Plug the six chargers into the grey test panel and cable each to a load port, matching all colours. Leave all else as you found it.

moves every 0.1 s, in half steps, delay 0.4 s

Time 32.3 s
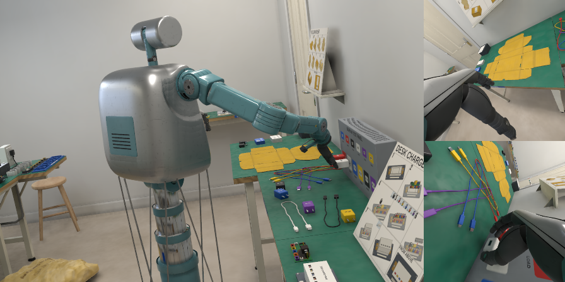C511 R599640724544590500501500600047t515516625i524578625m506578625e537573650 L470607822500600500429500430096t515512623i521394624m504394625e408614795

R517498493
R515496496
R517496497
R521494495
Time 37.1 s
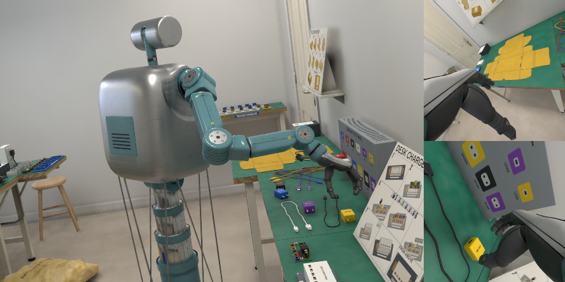C511 R587641630501592460600501504060t515510625i524584625m506584625e492587633 L470607822500600500429500430096t515512623i521394624m504394625e408614795

hold
hold
hold
hold
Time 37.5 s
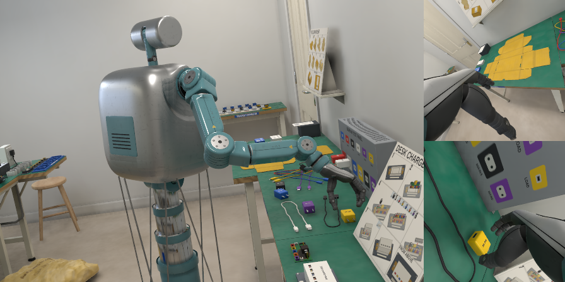C511 R587648627500591458600500499060t515510625i524584625m506584625e493591637 L470607822500600500429500430096t515512623i521394624m504394625e408614795

hold
R502500501e499510509
Re495530528
R500500500e493546544
Re494550554
Re499546558
Re502538553
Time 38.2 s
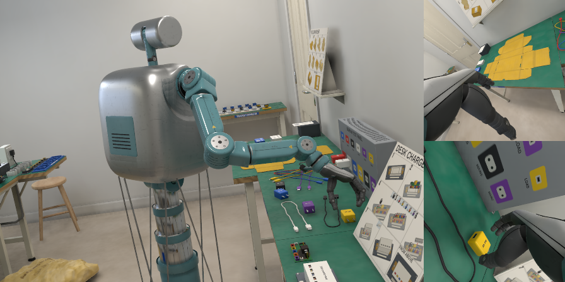C511 R587647628500591458600500500060t515510625i524584625m506584625e493592637 L470607822500600500429500430096t515512623i521394624m504394625e408614795

hold
hold
hold
hold
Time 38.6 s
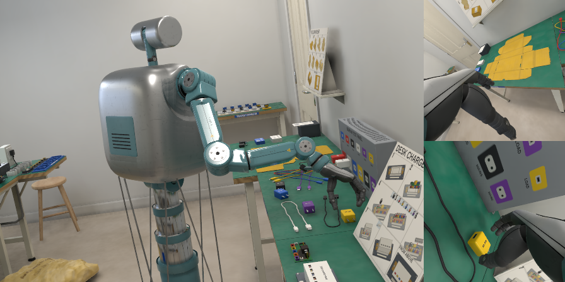C511 R588647628500591458600500500060t515510625i524584625m506584625e492601648 L470607822500600500429500430096t515512623i521394624m504394625e408614795

R499518502500502500500t500506500i500495500m500496500
R500536503m500495500
R500540503t500506500i500495500m500495500
R499532502t500504500i500495500m500495500
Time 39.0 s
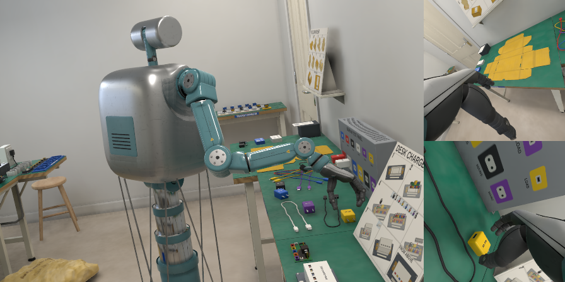C511 R587648628500591458600500500060t515510625i524584625m506584625e492604651 L470607822500600500429500430096t515512623i521394624m504394625e408614795

R499518502t500504500i500495500m500495500
Rt500504500i500495500m500495500
Rt500504500i500495500m500495500
Rt500504500i500495500m500495500
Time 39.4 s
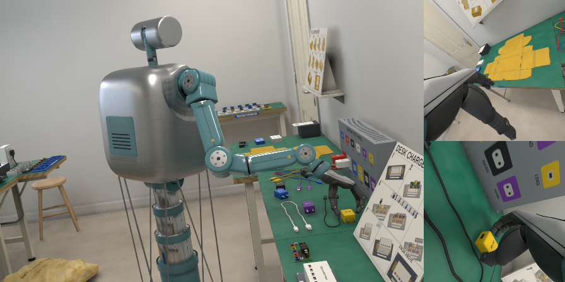C511 R587654628499591458600500499049t515515625i524579625m506579625e492605653 L470607822500600500429500430096t515512623i521394624m504394625e408614795

Rt500504500i500495500m500495500
Rt500505500i500495500m500495500
Rt499500500i500495500m500499500
Rt500506499i500498499m500498499
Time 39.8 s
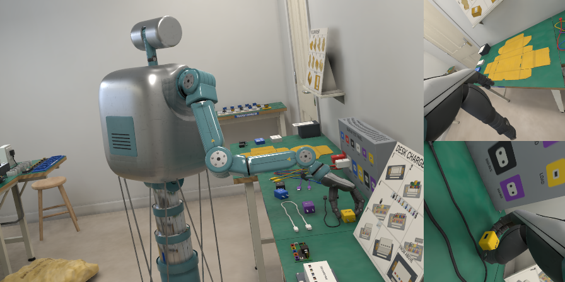C511 R587655628499591458600500499038t515520625i524573625m506573625e492606654 L470607822500600500429500430096t515512623i521394624m504394625e408614795

Rt501516496i499494498m500494497
R500496500t502525493i498491497m500489496
R499474502t502525492i498489497
R500452507500494500500t502525493i499487497m499488496
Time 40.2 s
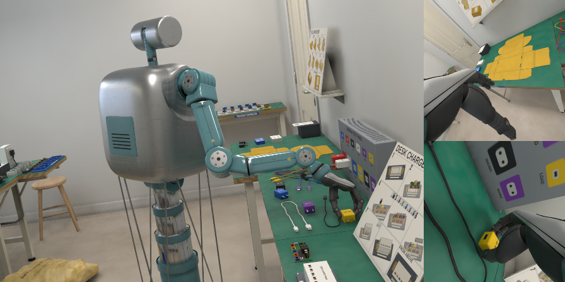C511 R587655628499591458600500499034t515521625i524569626m506570626e492606654 L470607822500600500429500430096t515512623i521394624m504394625e408614795

R502446528500476500500t502524493i499487497
R500454552500458500500m499487496
R499470568500448500500
R499484575500442500500
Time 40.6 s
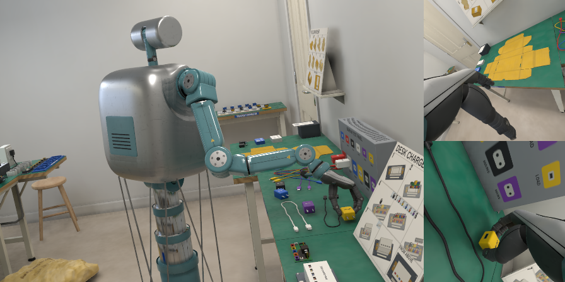C511 R587652628500591458600500499031t515524624i523569625m507569625e492605653 L470607822500600500429500430096t515512623i521394624m504394625e408614795

R500492576500440500500
R500494573500440500500
R500492573502442501500e513464465
R501492574502442501500
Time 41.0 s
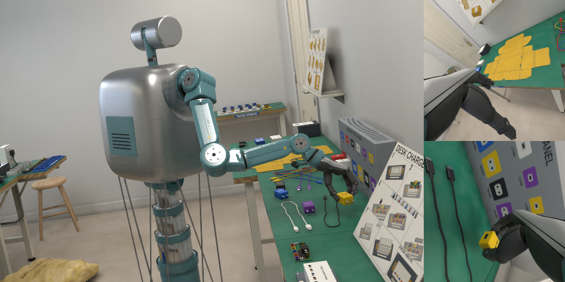C511 R588643640513590459596500530030t515524624i524569625m506569625e488601646 L469607822500600500429500430096t515512623i521394624m504394625e408614795

R503492573500440500500
R501494572500440500500
R501492572502442501500
R504492571502442501500
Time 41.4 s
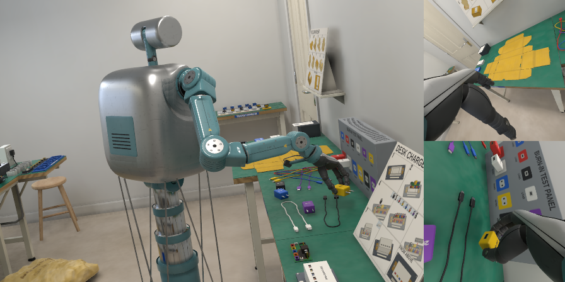C511 R588642656528590468575501567030t515524624i524569625m506569625e489594638 L470607822500600500429500430096t515512623i521394624m504394625e408614795

R508492569500444500500
R513494565500446500500
R528498551500456500500
R541502536502470501500
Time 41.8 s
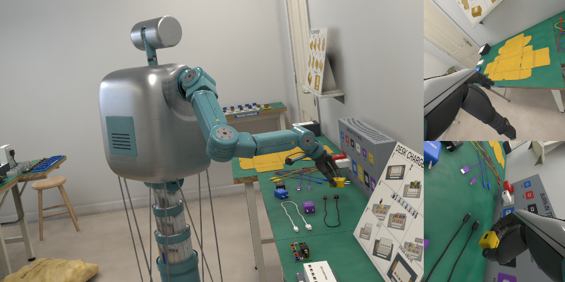C511 R589640671539591482540501592030t515523624i524569625m506569625e496585632 L470607822500600500429500430096t515512623i521394624m504394625e408614795

R546502518502484501500
R541502507500494500500
R524502500
hold
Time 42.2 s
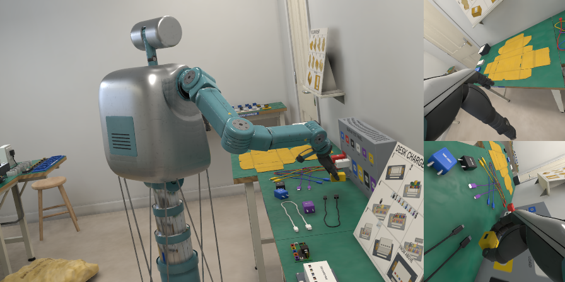C511 R594640684542590496506501600030t515523624i524569625m506569625e509581634 L469607822500600500429500430096t515512623i521394624m504394625e408614795

hold
hold
hold
R502500501501500498500
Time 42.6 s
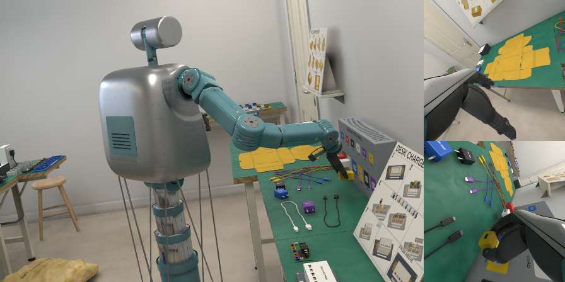C511 R601640686542591499501501600030t515523624i524569625m506569625e518581639 L470607822500600500429500430096t515512623i521394624m504394625e408614795

R502500501501500496500
R502500501501500496500
R502500501501500496500
R503500500501498496500
R503500500501498496500
R503500500502500497500
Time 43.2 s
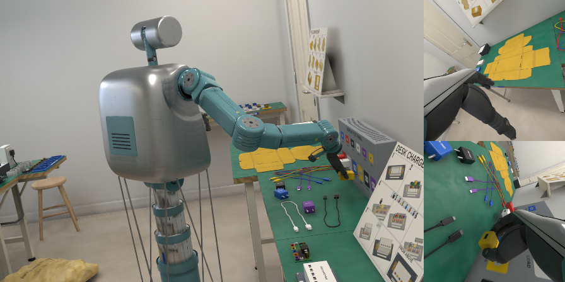C511 R601640686543590499501500600030t515523624i524569625m506569625e517581639 L470607822500600500429500430096t515512623i521394624m504394625e408614795

R502498501502500497500
R500498500501498496500
R500500500501498496500
hold
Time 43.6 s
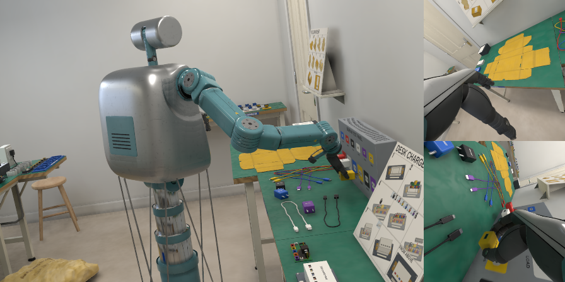C511 R601640686546589500500500600030t515523624i524569625m506569625e517582639 L470607822500600500429500430096t515512623i521394624m504394625e408614795

hold
R504500501
R507500500
R509500501
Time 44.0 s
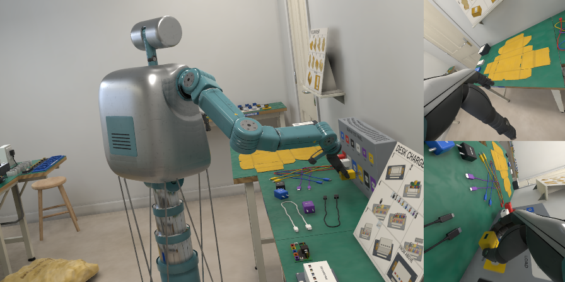C511 R602640686549587501500499600030t515523624i524569625m506569625e516583639 L470607822500600500429500430096t515512623i521394624m504394625e408614795

R507498500
hold
R503500500
hold
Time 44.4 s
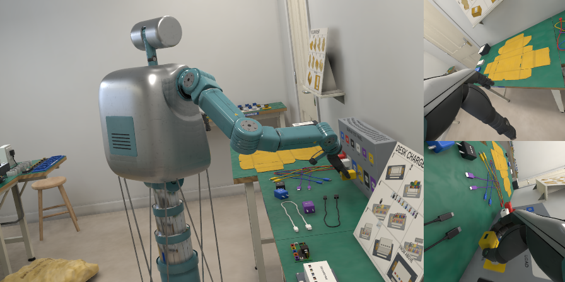C511 R602640686549587501500499600030t515523624i524569625m506569625e516583639 L470607822500600500429500430096t515512623i521394624m504394625e408614795

hold
R504500501t502530490i498485495m500486494
R508498499t505543481i497478492m499479491
R513498499t505545479i497476492m499478490
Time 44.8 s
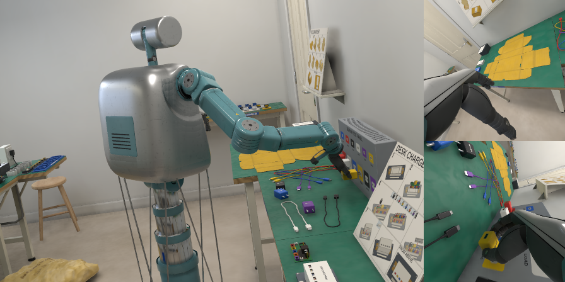C511 R603640686549587501500499600030t516523624i524569625m506569625e517583640 L469607822500600500429500430096t515512623i521394624m504394625e408614795

R514498500t505546478i497475492m499477490
R516498499i496475491
R516498499
R516496499
R517496497
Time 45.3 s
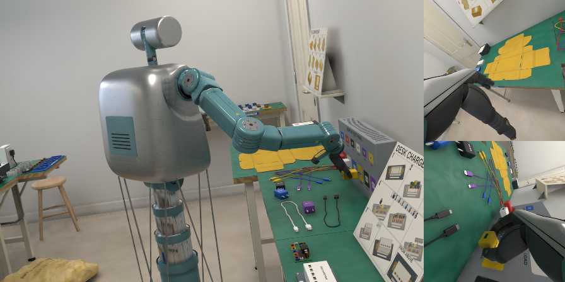C511 R604640686548587501499499600029t516524624i524568625m506568625e518583640 L469607822500600500429500430096t515512623i521394624m504394625e408614795

R521496498
R523494499
R524494497
R527494497
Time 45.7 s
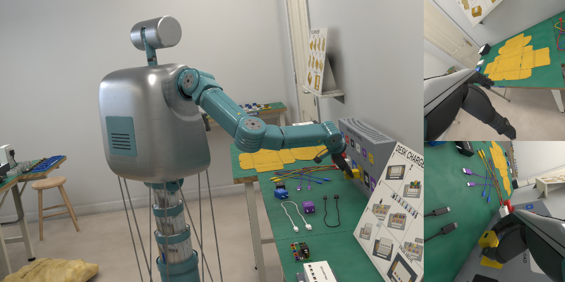C511 R606640686548588501499499600029t517525624i523569626m506569625e520583642 L469607822500600500429500430096t515512623i521394624m504394625e408614795

R531494497
R531494497
R527494497
hold
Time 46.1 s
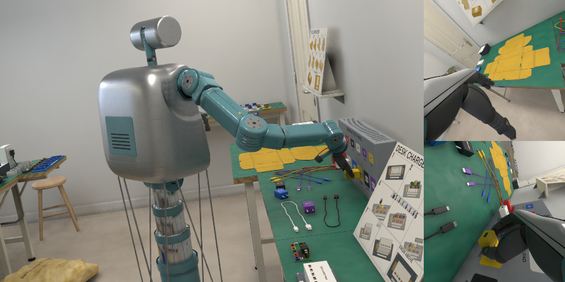C511 R607640686547588501499499600029t519525624i523569626m507569625e521583642 L469607822500600500429500430096t515512623i521394624m504394625e408614795

R518496498
R513498499
R506500499
R502502501
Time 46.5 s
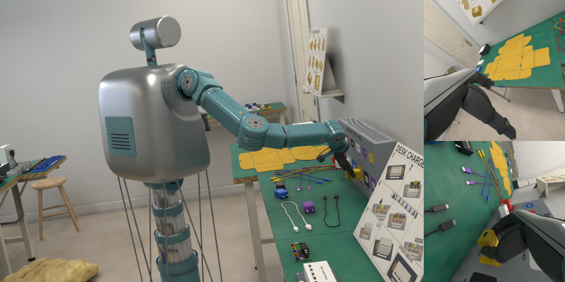C511 R608640686547588501498499600029t519525624i523569626m507569625e522583643 L469607822500600500429500430096t515512623i521394624m504394625e408614795

R502502501
hold
hold
Rt502525492i500487496m499487495
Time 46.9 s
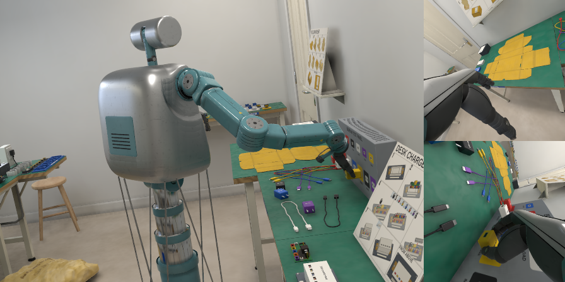C511 R607640686548588501498499600029t518525624i523569626m507569625e521583642 L469607822500600500429500430096t515512623i521394624m504394625e408614795

Rt501500500i500500501m500499500
Rt500499500i500501500m500501500
Rt500499500i499502500m500502500
Rt500499500i499502500m500502500
Rt500499500i499503500m500502500
Rt498492500i500508500m500508500
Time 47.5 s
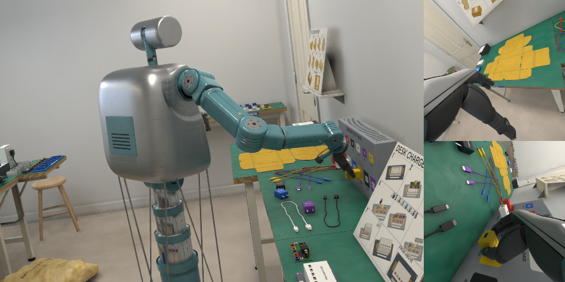C511 R607640686549587501499499600031t518524624i523570626m506569625e521583642 L469607822500600500429500430096t515512623i521394624m504394625e408614795

Rt498486499i501512499m500512499
Rt498488500i502511500m500512500
Rt499493500i502506500m500507500
Rt499499500
